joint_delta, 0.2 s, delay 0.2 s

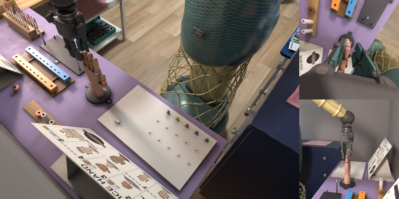R joints 154 28 23 113 -41 -58 118, 656 -222 1040, 0 0 -100, -99 -14 0, 28. Torso joints 551. Camera 952 375 1628, -44 -37 -82, -67 74 2

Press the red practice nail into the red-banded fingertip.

R508524534486491451513500
